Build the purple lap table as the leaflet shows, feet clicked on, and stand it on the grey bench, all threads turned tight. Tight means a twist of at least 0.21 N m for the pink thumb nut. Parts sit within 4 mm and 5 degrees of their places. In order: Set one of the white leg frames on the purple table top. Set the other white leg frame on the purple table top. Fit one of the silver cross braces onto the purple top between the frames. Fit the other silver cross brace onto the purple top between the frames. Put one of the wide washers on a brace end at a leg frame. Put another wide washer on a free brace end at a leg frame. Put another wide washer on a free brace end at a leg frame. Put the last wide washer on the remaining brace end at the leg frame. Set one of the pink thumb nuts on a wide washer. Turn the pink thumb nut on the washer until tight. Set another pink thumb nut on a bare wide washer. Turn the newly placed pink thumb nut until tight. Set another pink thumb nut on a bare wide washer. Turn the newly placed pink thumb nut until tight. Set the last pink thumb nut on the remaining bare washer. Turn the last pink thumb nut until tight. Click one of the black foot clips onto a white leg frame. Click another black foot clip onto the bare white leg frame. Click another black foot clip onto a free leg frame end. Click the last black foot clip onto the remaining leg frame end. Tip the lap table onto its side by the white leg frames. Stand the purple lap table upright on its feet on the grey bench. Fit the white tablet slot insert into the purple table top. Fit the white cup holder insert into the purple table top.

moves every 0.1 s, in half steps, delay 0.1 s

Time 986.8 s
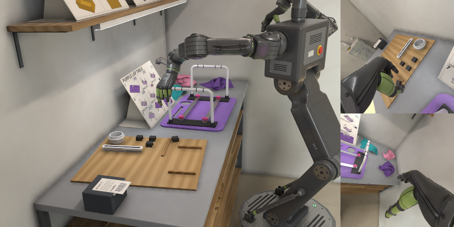C522 R647584778500600500430500571096t515488623i521606624m504606625r487607622l472604602e724583766 L489643652500600500557500582025t515481624i515426626m506457574r490460566l479461559e525570603

hold
L502498500
hold
hold
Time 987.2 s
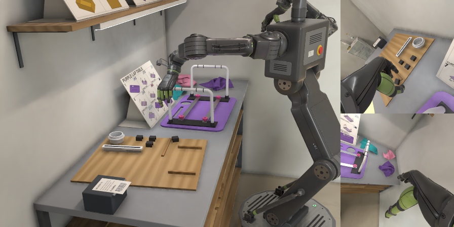C522 R647584778500600500430500571096t515488623i521606624m504606625r487607622l472604602e724583766 L489644653500600500557499582025t515481624i515426626m506457574r490460566l479461559e525571604

hold
Lt500503501i500496501m500500503
Lt500512502i502486502m500499518
Lt500522500i505476500m499481540
Lt500526498i505476498m499450545
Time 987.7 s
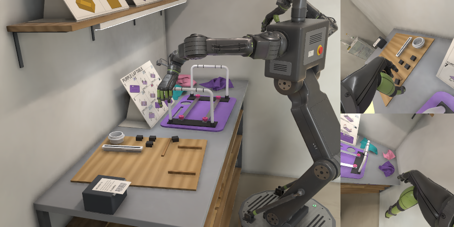C522 R647584778500600500430500571096t515488623i521606624m504606625r487607622l472604602e724583766 L489644653500600500557499582043t515492626i517412627m505455594r490460566l479461559e525571604

Lt500520497i507482497m501440531
Lm502461511
Li503497499m501479501
hold
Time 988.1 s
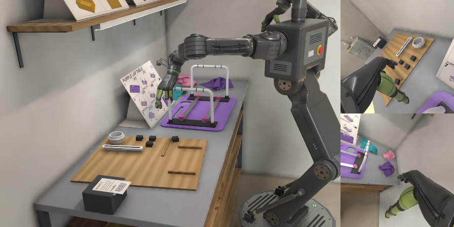C522 R647584778500600500430500571096t515488623i521606624m504606625r487607622l472604602e724583766 L489644653500600500557499582096t515511623i523396625m506399626r490460566l479461559e525570604

L500498496t500496501i500504501m500505500
L494502483t500489501i500512500m500511499
L485508468500498500500t500485501m500511500
L475520447500492500500t500488500i500507499m500512500
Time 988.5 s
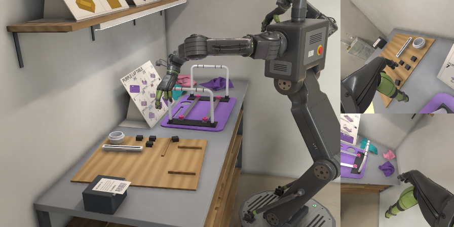C522 R647584778500600500430500571096t515488623i521606624m504606625r487607622l472604602e724583766 L487645650500600500556500583080t515501625i523407626m506405625r490460566l479461559e525571602

L466532433500484500500t500489500i500509499m500512500
L459542424500476500500t500488500i500512500m500512500e506512480
L457548422500472502500t500487500i500512500m500512500e503512488
L457550422500472502500t500489500i500511500m500510500e501518494
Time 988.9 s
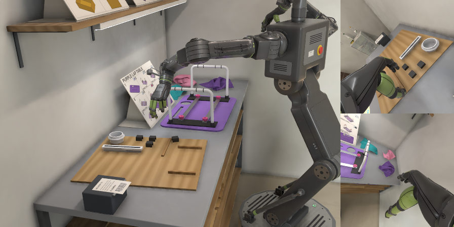C522 R647584778500600500430500571096t515488623i521606624m504606625r487607622l472604602e724582765 L479654634500600501542499591053t515487625i523419625m506420625r490460566l479461559e526574597

L459552422500472500500t500497500i500505500m500505500e500520500
L464552432500474500500t500498500i500505500m500503500
L473550447500480502500t500501500i501500500m500501500
L485540468500488502500t501491499i500505500m500505499r500500499l500500499
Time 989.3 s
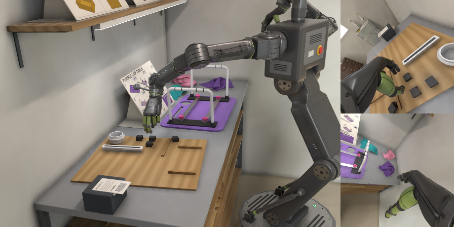C522 R647584778500600500430500571096t515488623i521606624m504606625r487607622l472604602e724583766 L470667619500600501523499597042t515482625i524426625m506426625r490460566l479461559e526580599

L493530487t500497500i500501500m500501500r499500500l500500501e499522510
L498518498t501490498i499506499m500505499r500500499l500500499e499520506
L502510498t500502500i500499500m500498500r500500501l500500501
hold
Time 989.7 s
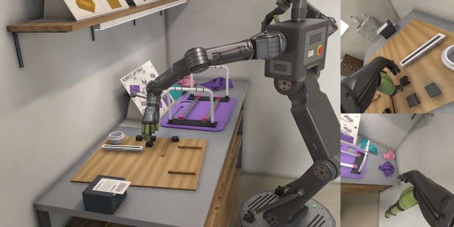C522 R647584778500600500430500571096t515488623i521606624m504606625r487607622l472604602e724582765 L469672618500600501521499598030t516475623i523430625m506430625r490460565l478461559e526583600

hold
L502498500
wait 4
L504498500
hold
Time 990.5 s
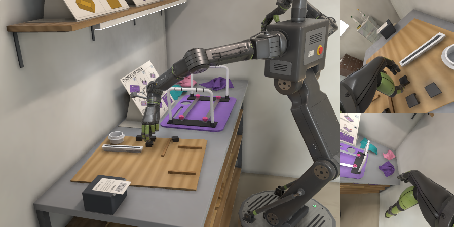C522 R647584778500600500430500571096t515488623i521606624m504606625r487607622l472604602e724582765 L470672618500600501522499598038t515479624i524427625m506427625r490460566l478461560e526583600

hold
L500512500500498500500
L500528502
L502530502
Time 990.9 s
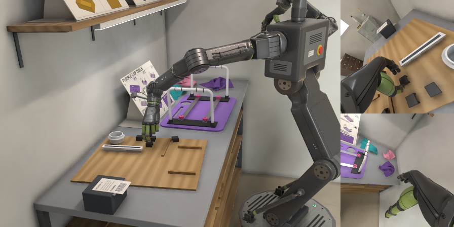C522 R647584778500600500430500571096t515488623i521606624m504606625r487607622l472604602e724582765 L470675618500600501521499598038t515479624i524427625m506427625r490460566l478461560e525585603

L502524500
L500516500
L502508498
L502502498
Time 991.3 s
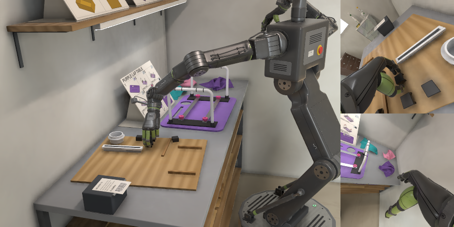C522 R647584778500600500430500571096t515488623i521606624m504606625r487607622l472604602e724582765 L470680618500600501521499598038t515479624i524427625m506427625r490460566l478461560e525588605

hold
hold
Lt500494500i500506500m500505500
Lt500488500i500512500m500511500
Li500512500m500511500
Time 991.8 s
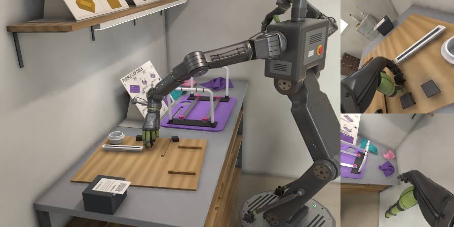C522 R647584778500600500430500571096t515488623i521606624m504606625r487607622l472604602e724582765 L470680618500600501521499598032t515477624i524430625m506429625r490460566l478461560e525588605

Lt500498500i500501500m500502500
Lt501486495i499506497m500504497r500500498l501500498
Lt503470488i498513495m500511494r500500497l501500497
Lt505462482i497520493m499517492
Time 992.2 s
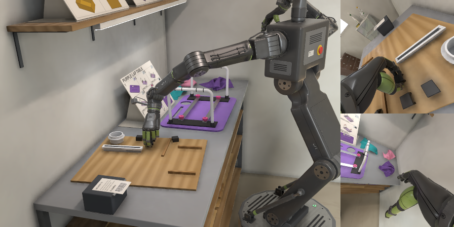C522 R647584778500600500430500571096t515488623i521606624m504606625r487607622l472604602e724582765 L470680618500600501521499598022t515471624i524435625m506434625r490460565l479461559e525588605

Li497520492r500500497l501500497
Lt505464483i497522492m499519492r500500497
Ll501500497
Lr500500497
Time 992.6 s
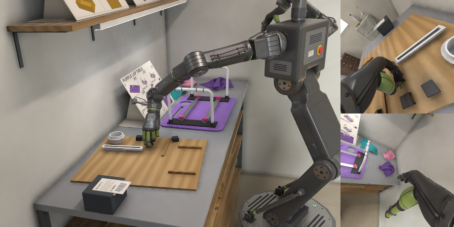C522 R647584778500600500430500571096t515488623i521606624m504606625r487607622l472604602e724582765 L470680618500600501521499598020t515469624i524435625m506435624r490460562l479461556e525588605

L502496500
L502482500t505463482r500499497l500500498
L502466500
L507450507500504500500
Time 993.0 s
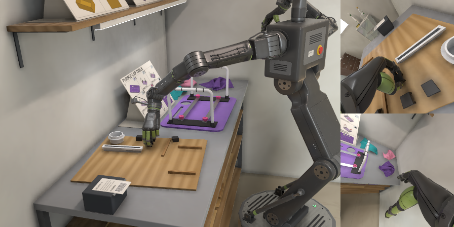C522 R646584778500600500430500571096t515488623i521606624m504606625r487607622l472604602e724582765 L470678618500600501521499598020t515470624i524435625m506435625r491460559l479461553e525586603

L514440517500512500500r499499498l500499499
L525432530502524500500e505462466
L534428543502532500500
L538430548500536500500
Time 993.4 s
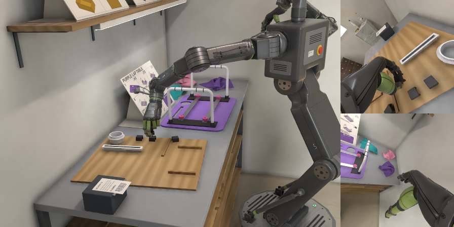C522 R647584778500600500430500571096t515488623i521606624m504606625r487607622l472604602e724583766 L473664624500600501534499594020t515470624i524435625m506435625r490459557l479460552e527578595

L538436550500538500500r500498499l500499499
L538440550500538500500
L538442550500536500500
L538444550500536498500
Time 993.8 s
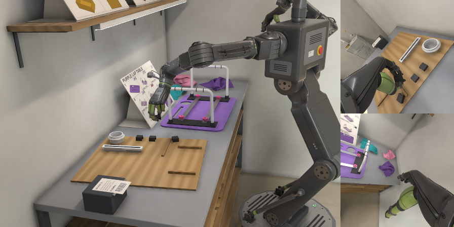C522 R647584778500600500430500571096t515488623i521606624m504606625r487607622l472604602e724583766 L481650635499600501559499581020t515470624i524435625m506435625r490457556l478459551e530575590

L538446550500538498500
L538448550500538500500
L538450550500536500500
L537452552500536500500e497484508
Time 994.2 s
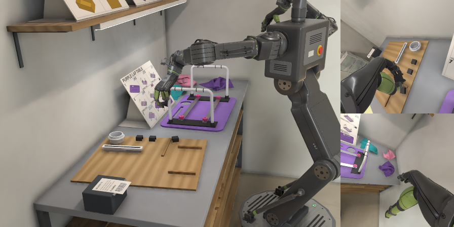C522 R647584778500600500430500571096t515488623i521606624m504606625r487607622l472604602e724583766 L489639646500600501580500561020t515470624i524435625m506435625r490457556l478459551e530573588

Re502500498 L539454552500538500500e499482506
L539456554500538498500e497482508
L541460554500538498500
L541462556500538500500
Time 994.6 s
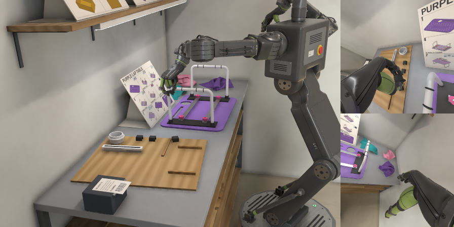C522 R647584778500600500430500571096t515488623i521606624m504606625r487607622l472604602e724583766 L498629658501600500594499535020t515470624i524435625m506435625r490457556l478459551e530569591

L541466556500536500500
L541468558502536500500
L541470560502538498500
L541474560500538498500
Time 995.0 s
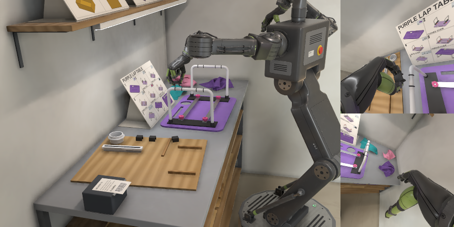C522 R647584778500600500430500571096t515488623i521606624m504606625r487607622l472604602e724583766 L507622671500600500600500507020t515470624i524435625m506435625r490457556l478459551e528566596

L541478560500536500500e491480533
L540482562502536500500e492478537
L542484564502538500500
L542488564500538500500
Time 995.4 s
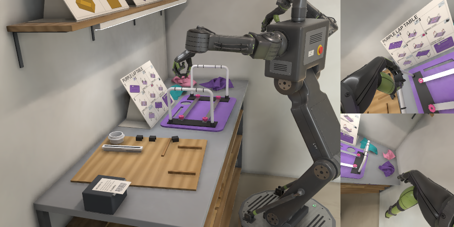C522 R647584778500600500430500571096t515488623i521606624m504606625r487607622l472604602e724582765 L516618685501600500598499479020t515470624i524435625m506435625r490457556l478459551e526562604

L542490564500538500500
L542492564502536498500
L542492566502536498500e498486548
L542494566500538500500e498486548
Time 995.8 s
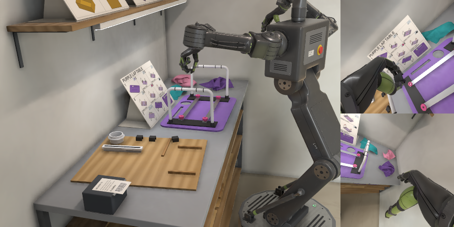C522 R647584778500600500430500571096t515488623i521606624m504606625r487607622l472604602e724583766 L525616700501600500588499452020t515470624i524435625m506435625r490457556l478459551e524560615

L544496566500538500500e499492554
L544496568502536500500e499496552
L542498566502536500500e501498552
L542500566502538500500e503500553
